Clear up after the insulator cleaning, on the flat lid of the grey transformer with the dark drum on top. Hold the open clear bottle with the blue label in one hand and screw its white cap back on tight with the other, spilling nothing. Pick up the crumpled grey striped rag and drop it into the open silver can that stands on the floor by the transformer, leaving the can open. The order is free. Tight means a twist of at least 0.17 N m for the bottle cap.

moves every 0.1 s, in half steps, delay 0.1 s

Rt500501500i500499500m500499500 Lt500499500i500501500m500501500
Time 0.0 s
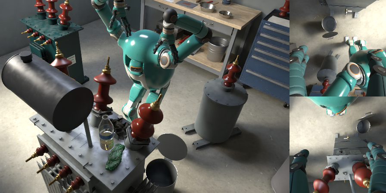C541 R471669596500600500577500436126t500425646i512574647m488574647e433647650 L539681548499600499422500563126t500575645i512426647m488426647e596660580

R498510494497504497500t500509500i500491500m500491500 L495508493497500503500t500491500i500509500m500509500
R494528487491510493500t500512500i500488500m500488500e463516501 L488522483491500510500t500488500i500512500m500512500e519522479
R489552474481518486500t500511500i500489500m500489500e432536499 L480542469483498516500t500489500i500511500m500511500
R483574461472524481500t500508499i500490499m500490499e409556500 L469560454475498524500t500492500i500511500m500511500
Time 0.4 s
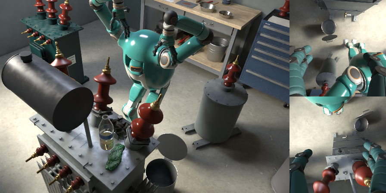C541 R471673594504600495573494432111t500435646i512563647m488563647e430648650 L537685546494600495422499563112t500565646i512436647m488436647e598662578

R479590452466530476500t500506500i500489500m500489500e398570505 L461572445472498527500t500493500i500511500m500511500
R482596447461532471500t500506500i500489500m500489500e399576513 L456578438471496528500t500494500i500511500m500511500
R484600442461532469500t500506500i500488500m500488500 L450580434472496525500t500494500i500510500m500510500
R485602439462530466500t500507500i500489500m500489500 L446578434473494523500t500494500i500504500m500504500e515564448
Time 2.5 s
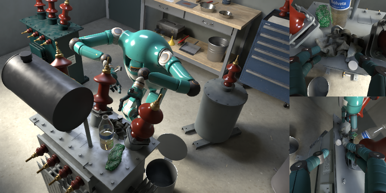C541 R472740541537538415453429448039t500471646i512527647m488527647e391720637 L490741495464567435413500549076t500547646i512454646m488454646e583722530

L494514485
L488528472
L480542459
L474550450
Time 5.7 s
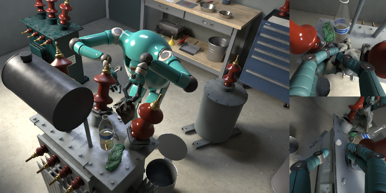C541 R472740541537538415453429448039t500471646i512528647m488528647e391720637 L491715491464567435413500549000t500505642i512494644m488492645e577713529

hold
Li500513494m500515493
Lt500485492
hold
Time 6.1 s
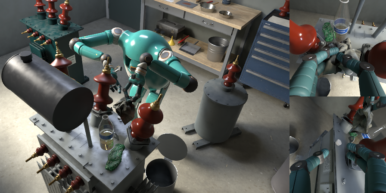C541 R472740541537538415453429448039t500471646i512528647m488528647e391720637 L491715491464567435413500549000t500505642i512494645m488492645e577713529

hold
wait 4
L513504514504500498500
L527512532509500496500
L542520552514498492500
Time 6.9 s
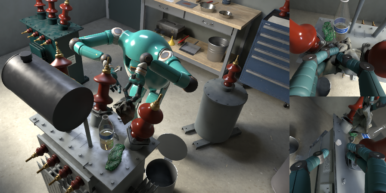C541 R472740541537538415453429448039t500471646i512528647m488528647e391720637 L492716492464568436413500549000t500505642i512494645m488492645e578713529

L554530566518498490500
L562548569521500489500
L566564563523500488500
L563574551521498489500
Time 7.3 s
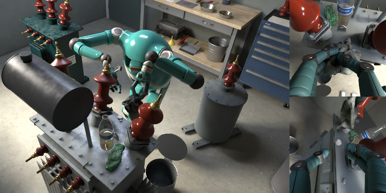C541 R472740541537538415453429448039t500471646i512528647m488528647e391720637 L503723505469577444412500548000t500505642i512494645m488492645e589709534

R500500500499502498500 L558582538518498490500
R504504494500508496500 L553592527517498493500e557386597
R510510487501516491500 L549600518517498493500e528400580
R512514477501524487500 L546606506513500494500e508446544
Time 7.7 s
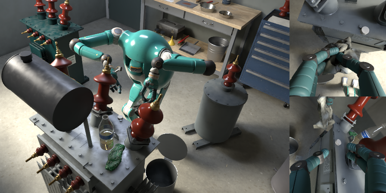C541 R472740540536537414451430449039t500471646i512528647m488528647e392722636 L516741515476586455412500547000t500505642i512494645m488492645e604693551

R514520472499528483500 L543612499510500493500
R517516469499532483500 L541608493508498494500
R518518471499532483500 L539612494509498496500
R517514473499532483500 L535612491507500497500
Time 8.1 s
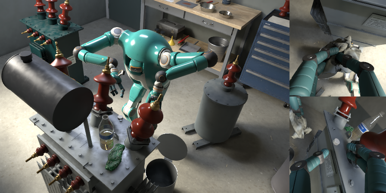C541 R475744534522534409434436461039t500471646i512528647m488528647e399733628 L526765515481591462412501547000t500505642i512494645m488492645e605687556

R516516471500532480500 L535612489506500498500
R518516471500532480500e559534459 L533612490504498498500
R519516472499532483500 L533612490503498497500
R517514473499532483500 L533612490505500496500
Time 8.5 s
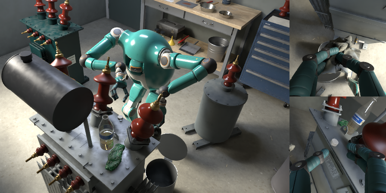C541 R477747529506532406419446476039t500471646i512528647m488528647e412743619 L533787513483593466411500546000t500505642i512494645m488492645e605696550

R516514471501532482500 L533612490506500498500
R516514471501532482500 L534612492504498498500
R519514472501532482500e570510470 L534612494504498498500
R519514472501532482500e571504472 L536612498504500498500
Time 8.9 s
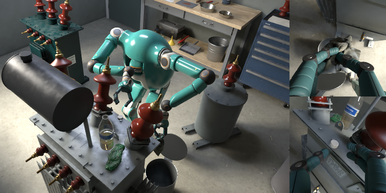C541 R481750522488533406410457497039t500471646i512528647m488528647e426748611 L540812511485594470411500546000t500505642i512494645m488492645e606713545

R516514471499532483500e572502475 L536612498504500498500
R514512477500528485500 L537612499506500498500
R512508482500522489500 L538610501506500498500
R506504489499512494500 L536610502504500498500e492576506
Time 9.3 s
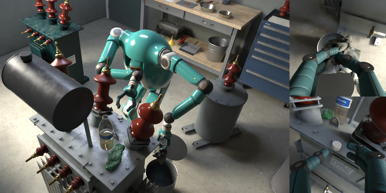C541 R484753516470536412407470519039t500471646i512528647m488528647e441749606 L548837511486595473411500545000t500505642i512494645m488492645e606731544

L534610503504500498500e485576506
L522606501
L512604502501498497500
L503602503
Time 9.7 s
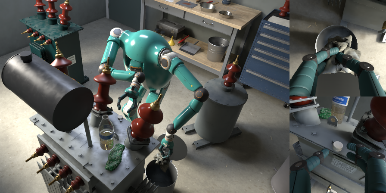C541 R485754514465537414407474527039t500471646i512528647m488528647e445749605 L556865511487596477411499546000t500505642i512494645m488492645e603748546

L499596498500500500500
L499576498
L499552498
L500526500
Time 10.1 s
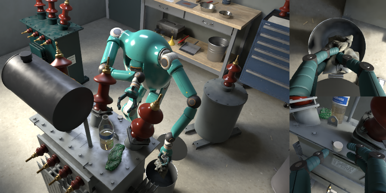C541 R485754514465537414407474526039t500471646i512528647m488528647e445749605 L557885512488597477411500545000t500505642i512494645m488492645e595765549

L500508500
hold
hold
hold
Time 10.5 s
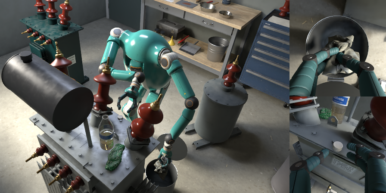C541 R485754514465537414407474526039t500471646i512528647m488528647e445749605 L557889512488597477411500545000t500505642i512494645m488492645e593768550

hold
hold
hold
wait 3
R495506489 Lt500487493i500512494m500514494
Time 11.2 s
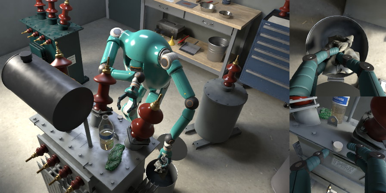C541 R485754514465537414407474526039t500471646i512528647m488528647e445749605 L557889512488597477411500545000t500505642i512494645m488492645e593768550

R492512477 Lt500500499i500499499m500501498
R490516472 Lt500522503i500479502m500482501
R489516470 Lt500529504i500471502m500475502
R491514473 Lt500529503i500475502m500475502
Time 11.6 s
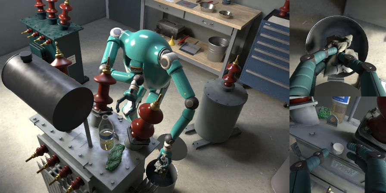C541 R483756509465537414407474526039t500471646i512528647m488528647e446749605 L557889512488597477411500545013t500515644i512485646m488484646e593768550

R492510477 Lt500519501i500483500m500482500
R491508480e503490497 Lt500509500
R493506483
R493506490
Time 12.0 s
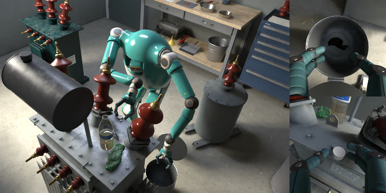C541 R481758505465537414407474526039t500472645i512528647m488528647e447748605 L557888512488597477411500545058t500538646i512463647m488463646e593768550

hold
Rt500498500 L499500498
R497506499t500503500i500496500m500496500
Rt500504500i500495500m500495500
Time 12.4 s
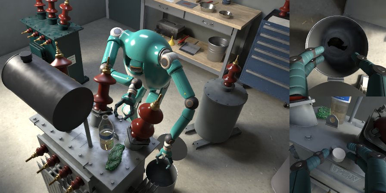C541 R481758504465537414407474526038t500472645i512528647m488528647e447748604 L557889512488597477411500545060t500539646i512462647m488462646e593768550

Ri500495500m500495500
Rt500504500i500495500m500495500
Rt500504501i500495500m500495500
hold
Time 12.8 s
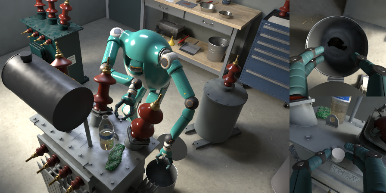C541 R481759504465537414407474526029t500477645i512522647m488522647e447748604 L557889512488597477411500545060t500539646i512462647m488462646e593768550

Rt500503499i500497499m500497499
Rt500511495i500492497m500490496
Rt500517493i500488496m500486495 L500498500t500504500i500496500m500497500
Rt500513495i500491497 L500482500t500513500i500487500m500488500
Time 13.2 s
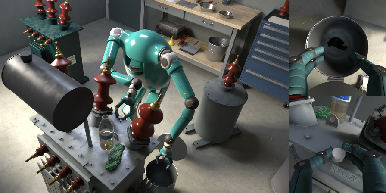C541 R481759504465537414407474526021t500481644i512515645m488521646e447748604 L557889512488597477411500545060t500539646i512462647m488461646e593768550

Rt500507498i500498500m500488497 L500460500t500514500i500486500m500487500
Rt500501500i500505502m500491498 L500434500i500490500m500490500
Rt500500501i500506502m500492498 L501416502
Rm500491498 L503408501e534420483
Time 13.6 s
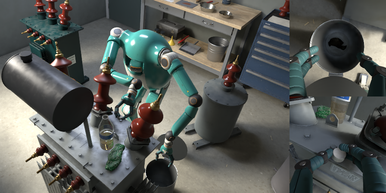C541 R481759504465537414407474526018t500482644i512511644m488523647e447748604 L557880511488597477411500545085t500552646i512450647m488450647e598761549

Rt500501500i500503501m500492498 L501412502e529420486
Rt500503499 L500432500e517438488
Ri500501500m500492498 L500454500
Rt500505499i500498500m500491498 L500476500
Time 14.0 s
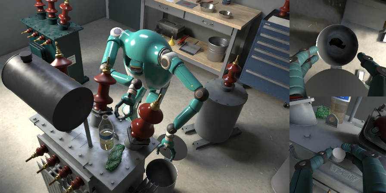C541 R480759504465537414407474526021t500480645i512515645m488522647e447748605 L557861512488597477411500545088t500553646i512449647m488448646e604746546

Rt500506498m500490497 L500494500500500500500
Ri500497499m500489497 L500500500
Rm500491497
R500500500t500504499i500500499m500492498 L499498498
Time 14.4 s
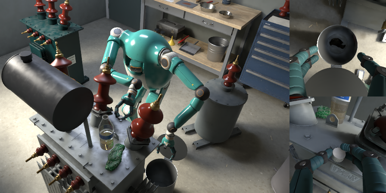C541 R481759504465537414407474526020t500481645i512513645m488522647e447748605 L557859512488597477411500545088t500553646i512449647m488448646e605743546

R502494504i500501501 L495482493502504504500
R505486511 L490460487502506506500
R513480529t500502499i500502501 L485434480502510510500
R518480547t500501500i500502501m500494499 L479412476504514514500
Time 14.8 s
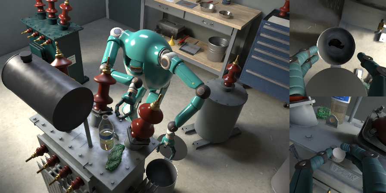C541 R481758505465537414407474526020t500480645i512514645m488522647e447748604 L556854510486596478412498547088t500553646i512449647m488448646e605739545

R511476561500492500500e464508511 L476396474503516516500
R499474568502482499500e438510518 L470390471500516520500
R484472568502472499500t500503499i500501500e419512528 L467390473498516520500
R478472564500466500500e409510537 L466388476494516522500
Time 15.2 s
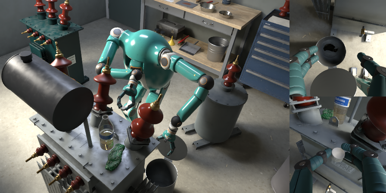C541 R483752519474538411405474517022t500479646i512516646m488521647e439750607 L549830504470593481420486558088t500553646i512448647m488448646e606720544

R475472563500466500500e410506543 L463390479491514524500
R477474562500466500500e414502548 L459392481487510525500
R477474558500466500500 L458396483484508524500
R478476555500466500500t500504499 L457400486482508525500
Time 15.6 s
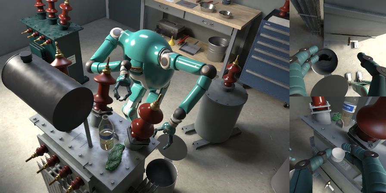C541 R479746533497537407404474492023t500479646i512516646m488521647e420751616 L541805499453585477428478566088t500553646i512448647m488448646e606704548

R481480547500470500500t500503499 L459414491482506523500
R483484542500474500500t500504499 L460424493482502523500
R485486537500476500500t500503499e449484544 L462430492483500521500
R485486535500476500500 L460432493483500521500
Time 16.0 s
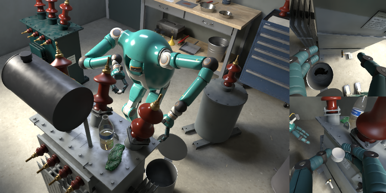C541 R475742544518537409408474472022t500479646i512516646m488521647e406751627 L532786496439572467434477571088t500553646i512448647m488448646e608694553

R485486535500478500500 L461436495480500519500
R486488534500478500500 L459436496480498519500
R487488532500478500500 L454430494478496520500
R487488530500480500500 L444418491474494524500
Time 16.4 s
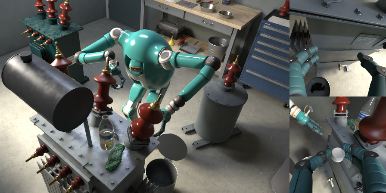C541 R473739551533537413414473456023t500479646i512516646m488521647e396747637 L524772495430557457436478574088t500553646i512448647m488448646e612695558

R490492522500486500500 L434410489468490527500e505520496
R496496511500492500500 L427406488467486525500e486508478
L423408483468482522500e470504461
L421412479469478518500
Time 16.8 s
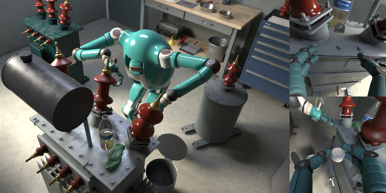C541 R471737555540537416418473449023t500479646i512516646m488521647e391744644 L509752492426532440434483573088t500553646i512448647m488448646e613699557

L419414474469474513500
L417416470470472511500
L420424465472470506500e403496426
L427432462476468500500e394488435
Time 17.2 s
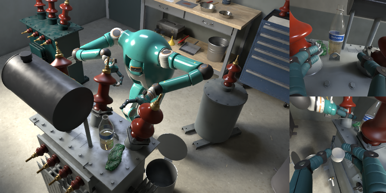C541 R471737555540537416418473449023t500479646i512516646m488521647e391744644 L491732486438510422422492562088t500553646i512448647m488448646e600700543

L439442465481472497500
L457460475488480497500
L474478485493488499500
L491490493
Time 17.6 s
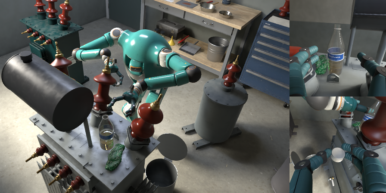C541 R471737555540537416418473449023t500479646i512516646m488521647e391744644 L480721479453500412412500547088t500553646i512448647m488448646e580698533

L499498498500498500500
hold
hold
L493504483
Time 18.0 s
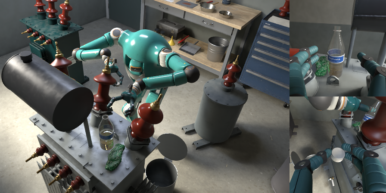C541 R471737555540537416418473449023t500479646i512516646m488521647e391744644 L479721479454500411411500546088t500553646i512448647m488448646e577698532

L485510465
L476514449
L473518442
L474520446
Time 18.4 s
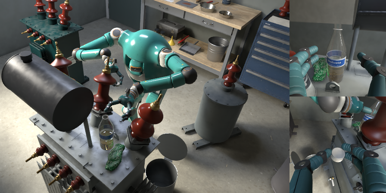C541 R471737555540537416418473449023t500479646i512516646m488521647e391744644 L475723470454500411411500546088t500553646i512448647m488448646e574699530

L478524453
L483528460
L488532466
L488536472
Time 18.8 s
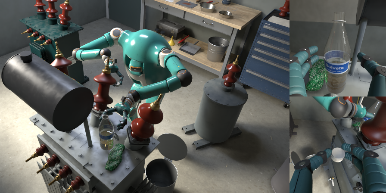C541 R471737555540537416418473449023t500479646i512516646m488521647e391744644 L470729460454500411411500546088t500553646i512448647m488448646e567702528

L489536474t500498500m500501500
L492532475t500495500i500503500m500503500e478512494
L494528481t500498500i500502500m500502500
L495516489t500496500i500502500m500503500
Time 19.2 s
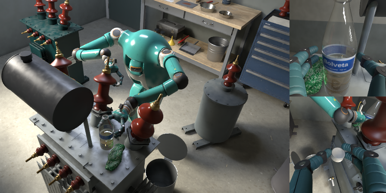C541 R471737555540537416418473449023t500479646i512516646m488521647e391744644 L468735455454500411411500546085t500551646i512449647m488449646e562706526

Lt500501500m500500501
Lm500499500
Lt500498500i500504500m500504500
Lt500489500i500512500m500511500
Lm500512500
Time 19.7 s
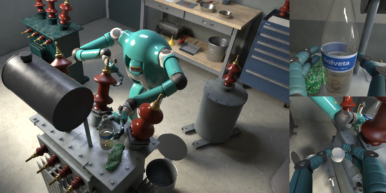C541 R471737555540537416418473449023t500479646i512516646m488521647e391744644 L468737454454500411411500546082t500550646i512451647m488451647e560707526

Lt500491500i500512500m500512500
Lt500501500i500501500m500501500
Lt500491499i500507499m500507499
Lt500481497i500513498m500513498
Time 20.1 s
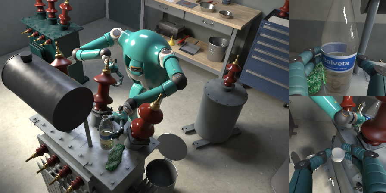C541 R471737555540537416418473449023t500479646i512516646m488521647e391744644 L468737454454500411411500546068t500545646i512460647m488460647e560707526

Lt500478496i500514498m500514498
Lt500475495i500520497m500519497
Lt500475495i500521497m500520497
Li500521496m500521496
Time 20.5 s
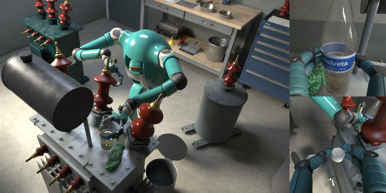C541 R471737555540537416418473449023t500479646i512516646m488521647e391744644 L468737454454500411411500546061t500540645i512462647m488462647e560707526

hold
Lm500519496
L501496502
L502480504
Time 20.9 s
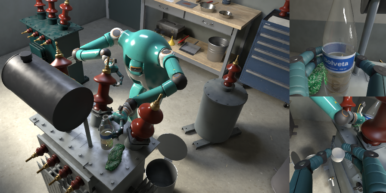C541 R471737555540537416418473449023t500479646i512516646m488521647e391744644 L468737454454500411411500546059t500540645i512464646m488464646e560707526

L502460504
L502442506
L505436511
L513444525
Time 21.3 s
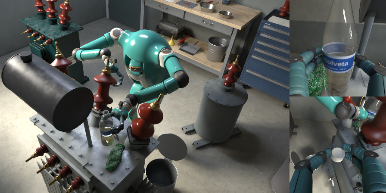C541 R471737555540537416418473449023t500479646i512516646m488521647e391744644 L468730455454500411411500546059t500540645i512464646m488464646e562704527

L521460543
L531476561
L536488574
L538492579498502501500
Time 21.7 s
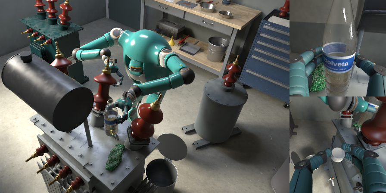C541 R471737555540537416418473449023t500479646i512516646m488521647e391744644 L473721464454500411411500546059t500540645i512464646m488464646e570699529

L539494575498506501500
L533500562500516500500
L528506549500526500500
L524510540500534500500
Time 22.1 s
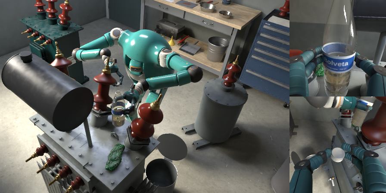C541 R471737555540537416418473449023t500479646i512516646m488521647e391744644 L481720481447500415415500553059t500540645i512464646m488464646e582698533

L521512533500536500500
L522514536500536500500
L523516544500538500500
L528520551501538502500
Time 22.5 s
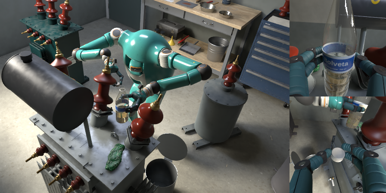C541 R471737555540537416418473449023t500479646i512516646m488521647e391744644 L485723488429500430430500571059t500540645i512464646m488464646e597699541

L531526556500536500500
L530530559500534500500
L528530560500532500500
L525536563500532500500
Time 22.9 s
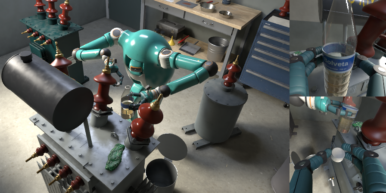C541 R471737555540537416418473449023t500479646i512516646m488521647e391744644 L491728501412500452452500588059t500540645i512464646m488464646e608699551

L522544567500532500500
L518552568500532500500
L510562570500534500500
L504574570498536501500
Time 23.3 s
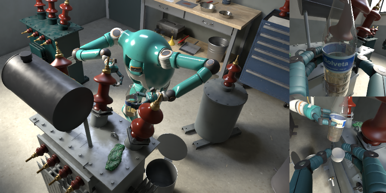C541 R471737555540537416418473449023t500479646i512516646m488521647e391744644 L497740517403500477477500597059t500540645i512464646m488464646e612699555

L498580566498536501500
L491584560500532500500
L486588558500530500500
R506500498 L482586555500526500500
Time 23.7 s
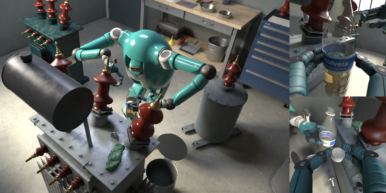C541 R471737555540537416418473449023t500479646i512516646m488521647e391744644 L496758532400500502502500600059t500540645i512464646m488464646e605703547

R517498493 L481582552500522500500e441544449
R530494485 L482572545499518498500e448542455
R547488478 L486552534499512498500
R558484473 L494534522
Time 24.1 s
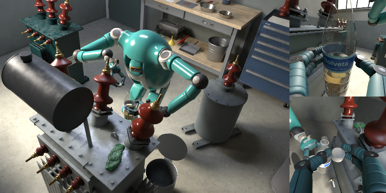C541 R476736553540537416418473449023t500479646i512516646m488521647e394745640 L492775543402500518518500598059t500540645i512464646m488464646e594713536

R562488473e543488438 L498516510500502500500
R555486476 L499502503
R540490483
R526494489
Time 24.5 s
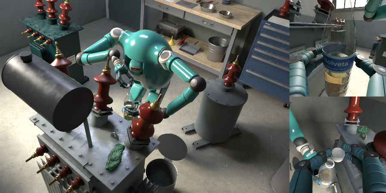C541 R488733547540537416418473449023t500479646i512516646m488521647e403742627 L492778546402500520520500598059t500540645i512464646m488464646e591717534

hold
hold
R500500500
hold
